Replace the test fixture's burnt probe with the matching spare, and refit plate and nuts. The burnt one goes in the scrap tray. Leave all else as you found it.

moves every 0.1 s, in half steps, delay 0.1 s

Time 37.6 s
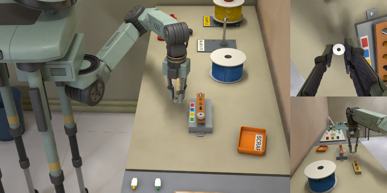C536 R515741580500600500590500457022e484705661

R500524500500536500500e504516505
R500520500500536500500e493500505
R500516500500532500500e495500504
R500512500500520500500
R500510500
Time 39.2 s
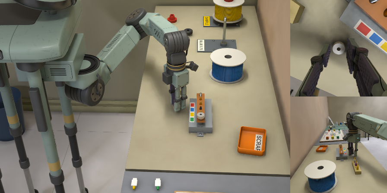C536 R515746580500600500531500405032e484708662

R500498500500614500500e498498501
R500496500500614500500e498496501
R500496500500612500500e500500500
R500494500500610500500e502502499
R500486500500582500500e497490497
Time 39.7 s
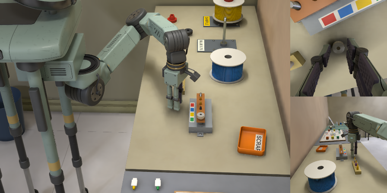C536 R515745580500600500435500424032e484708662

R500474500500556500500e500488494
R500460500500540500500e507492491
R503450497500536500500e512490487
R508446488500536500500e506466478
R515448474500536500500e510456468
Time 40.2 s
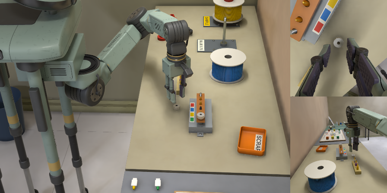C536 R516734579500600500409500458032e485703659

R526462457500536500500e531468455
R532482446500536500500
R536496440500536500500
R538500439500536500500
R536500440500536500500
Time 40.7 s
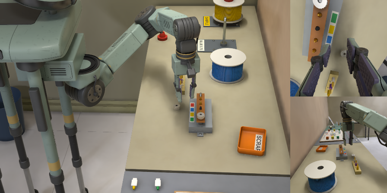C536 R524729566499600500401499490032e497699646

R536500440499536498500
R532502446499536498500
R529502449499536498500
R524506460499536498500
R518510471499534498500
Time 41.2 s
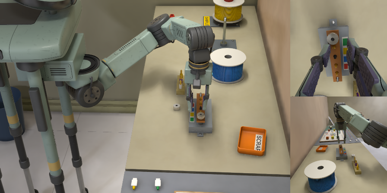C536 R532730552500600500403500523032e507702632

R511516485500530500500e510510487
R502518495500522500500e500502500
R500516500e492492508
R500512500e490488508
Re493492505
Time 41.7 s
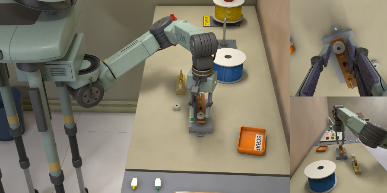C536 R533734550500600500408500539032e507701631

R500504500
hold
hold
hold
R500500500500502500500
hold
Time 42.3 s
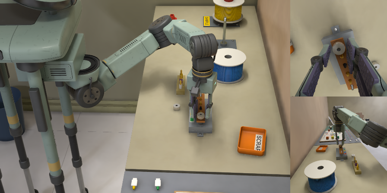C536 R534734550500600500408500539032e507701631

hold
R500498500500500500484
hold
hold
hold
hold
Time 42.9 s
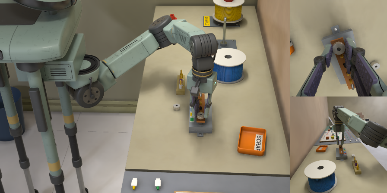C536 R534734550500600500408500539023e507701631

hold
hold
R500502500500500500490
R500502500500498500500
R500502500500488500500
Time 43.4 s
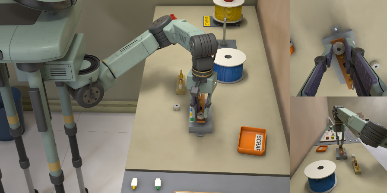C536 R534734550500600500408500539022e507701631

R500502500500478500500
R500502500500470500500
R500502500500466500500
R500502500500462500500
R500502500500460500500
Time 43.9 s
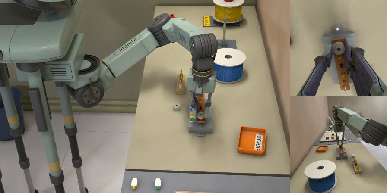C536 R534734550500600500401500517022e505698631

R500502500500454500500
R500502500500446500500
R500502500500434500500e496494502
R500502500500422500500e499498503
R500502500500412500500e501502502
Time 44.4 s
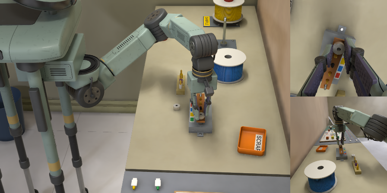C536 R534734550500600500406500467022e503695632

R500502500500412500510e498498501
R500502500500442500507
hold
hold
R500498500500508500500
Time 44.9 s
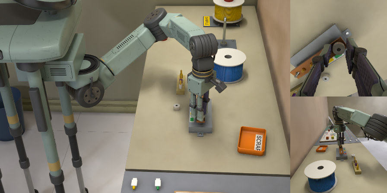C536 R533734550500600500434500425029e503694632

R500498500500546500500
R500500500500588500500
R500502500500610500500
R500500500500614500500
R500500500500614500500e513522495
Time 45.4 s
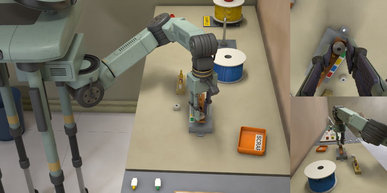C536 R533734550500600500402500479029e508703631

R500500500500606500487
R500500500500568500500e504508498
R499500498500516500500
R500500500500456500500
R500500500500412500500
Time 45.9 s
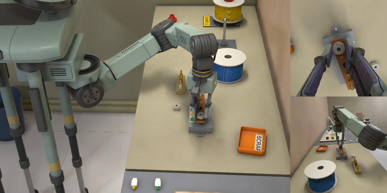C536 R534734550500600500406500533023e508703631

R500498500500390500500
R500498500500388500490
R500498500500386500500e484472502
R500500500500394500510e494488500
R500500500500432500507
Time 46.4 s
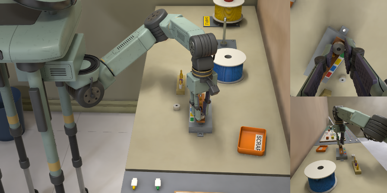C536 R533734550500600500420500440022e503695632

hold
hold
R500500500500508500500
R500498500500546500500
R500500500500588500500
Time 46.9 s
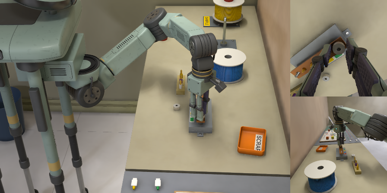C536 R533734550500600500430500429029e503696632

R500500500500610500500
R500500500500614500500
R499500498500612500500e511520495
R500502500500606500486
R500500500502564499500e504506498
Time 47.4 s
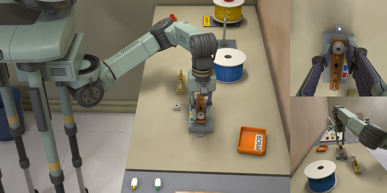C536 R533734550500600500402500520029e508704631

R502500499500514500500
R500500500500458500500
R500498500500412500500
R500498500500390500500
R500498500500388500500
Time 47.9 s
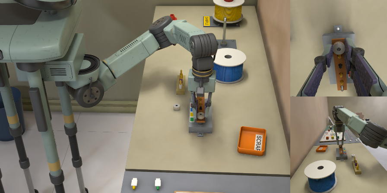C536 R534734550500600500400500497022e505698632

R500498500500388500490e487478501
R500498500500396500510
R500498500500434500507e494490500
R500500500500476500500
hold
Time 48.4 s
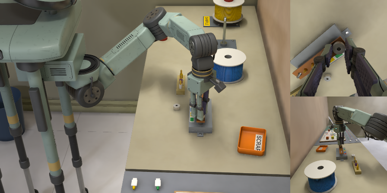C536 R533734550500600500433500425029e502694632

R500500500500508500500
R500498500500546500500
R500500500500588500500
R500502500500612500500
R500500500500616500500
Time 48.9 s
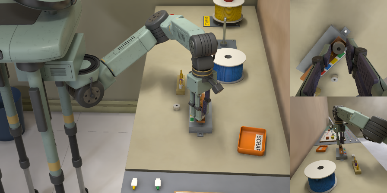C536 R533734550500600500409500460029e506701632

R499500498500612500500e511518495
R500500500500604500487e505506496
R500500500500564500500
R500500500500518500500
R500500500500458500500
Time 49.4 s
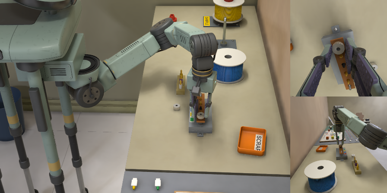C536 R534734550500600500407500538023e508704631

R500500500500412500500
R500500500500390500500
R500500500500388500490
R500500500500388500500e486476502
R500500500500394500510e493486499
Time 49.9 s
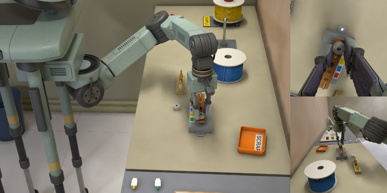C536 R533734550500600500410500457022e503695632

R500500500500434500507
hold
R500500500
R500500500500508500500
R500500500500546500500
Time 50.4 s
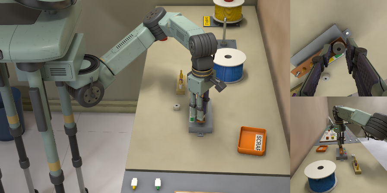C536 R533734550500600500433500426029e502694632

R500500500500588500500
R499502498500610500500
R500500500500614500500
R500500500502612499500e515524494
R500500500502604499487e505508496
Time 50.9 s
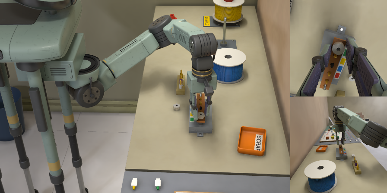C536 R533734550500600499400500501029e508703631

R500500500500564500500
R502500499500514500500
R500500500500458500500
R498500501500412500500
R500500500500390500500
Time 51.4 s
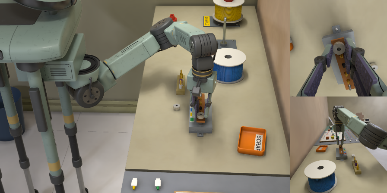C536 R534734550500600500402500518022e506701631

R500500500500386500500
R500500500500388500490e486476502
R500500500500394500510
R500500500500432500507e494488500
R500500500500472500500
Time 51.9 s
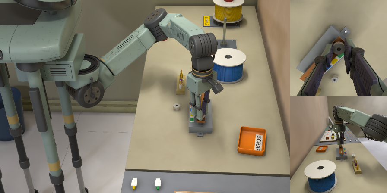C536 R534734550500600500430500429025e502693632

hold
hold
hold
R500498500500548500500
R500496500500594500500
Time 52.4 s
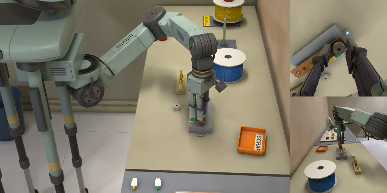C536 R533733550500600500425500434029e503695632

R500498500500610500500
R500500500500614500500
R499502498500612500500e515526494
R500502500500614500500e508514494
R500498500500614500500e501500497
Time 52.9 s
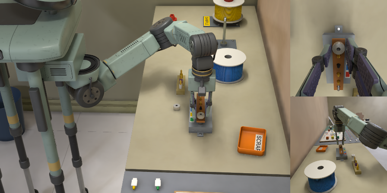C536 R533733550500600500405500530029e508703631

R500500500500616500500e503502497
R500500500500612500500e498496501
R500500500500614500500e502504499
R500500500500612500500e500500500
R500500500500614500500e500500500
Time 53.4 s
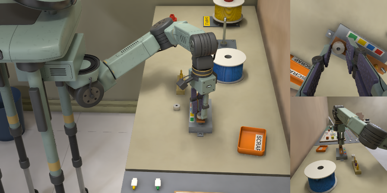C536 R533733550500600500477500597029e508704631

R500500500500616500500e498496501
R500500500500614500500e502504499
R500502500499614498500e500500500
R500500500499608498500
R500500500500566500500
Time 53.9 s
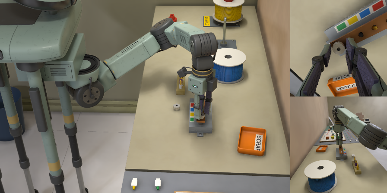C536 R533733550500600500572500570029e508705631

R500502500500526500500
R500500500
hold
R500500500500498500487
hold
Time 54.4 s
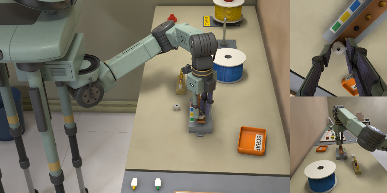C536 R533733550500600499579500561028e509706630

R500500500501490502500
R500500500503452501500
R500500500502414499500e479462507
R501500502500396500500
R501500502500392500490
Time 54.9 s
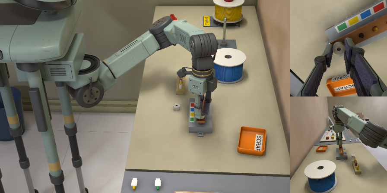C536 R533733550500600500537500593022e506700631

R501500502500392500500
R501500502500390500500e487478501
R501500502500392500500e500498500
R501500502500390500500e500498500
R501500502500392500500e500498500
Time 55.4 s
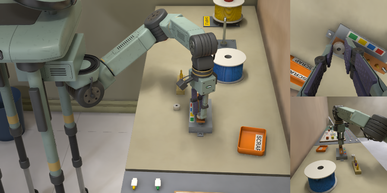C536 R533733549500600500443500582022e503695632

R501500502500390500500e496494500
R501500502500390500500e502502499
R501500502500388500500e500500500
R501500502500392500500e500500500
R501500502500392500500e502504499
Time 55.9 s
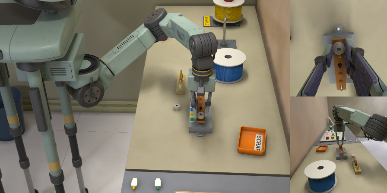C536 R534733550500600500400500496022e503694632

R500500500500390500500e500500500
R500500500500390500500e504504498
R500500500500394500500e502502499
R500500500500392500500e502502499
R500500500500388500500e502502499
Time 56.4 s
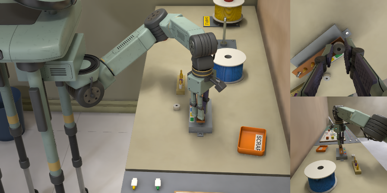C536 R534733550500600500448500414022e503695632

R500500500500390500500e498498501
R500500500500390500500e497496499
R500500500500390500500e496494500
R500500500500392500500e502502499
R500500500500390500500e500500500
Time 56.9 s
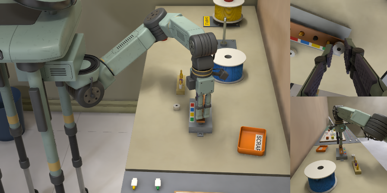C536 R533733550500600500545500411022e503695632

R500500500500392500500e500500500
R500500500500390500500e496494500
R500500500500392500500e498496501
R500500500500398500510
R502500499500434500507
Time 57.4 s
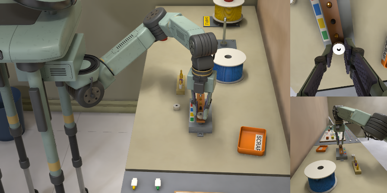C536 R533733550500600500599500487023e502692632

hold
R500500500
R500500500500508500500e505510502
R500500500500546500500e515526500
R500500500500588500500
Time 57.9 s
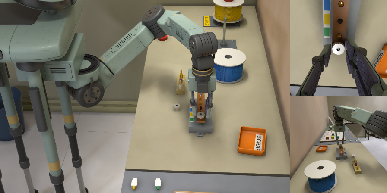C536 R534733550500600500599500485029e502693632

R500500500500610500500
R500500500500614500500
R500502500500614500500e527548493
R500500500500614500500e514524497
R500500500500614500500e504506498
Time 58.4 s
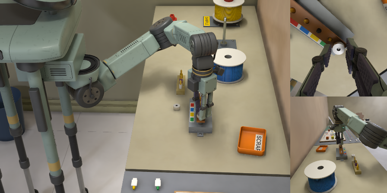C536 R534733550500600500539500408029e508704631

R500498500500614500500e498494501
R500502500500614500500e502502499
R500500500500612500500e500500500
R500500500500612500500e498498501
R500500500500614500500e500500500
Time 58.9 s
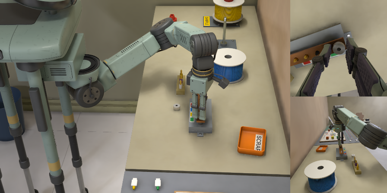C536 R534733550500600500440500420029e508703631

R500500500500612500500e500500500
R500500500500612500500e502504499
R500500500500612500500e496496502
R500500500500612500500e502504499
R500500500500614500500e500498500
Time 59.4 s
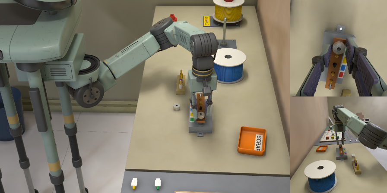C536 R534733550500600500401500510029e508703630

R499500498500616500500e500500500
R500500500500616500500e496494502
R500500500500616500500e502504499
R500500500500614500500e502502499
R500500500500606500500e500500500
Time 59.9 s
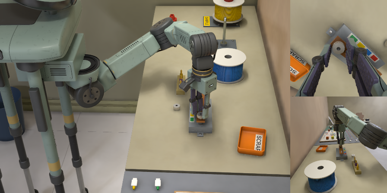C536 R534733550500600500459500591029e508704630

R500500500500568500500
R500500500500524500500
hold
hold
R500500500500498500500
R500502500500496500487
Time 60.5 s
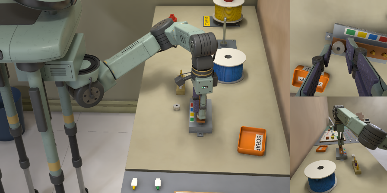C536 R534733550500600500488500599029e508704630

R500502500500494500500
R500500500500488500500
R500500500500452500500e486474503
R500500500500412500500
R500500500500394500500
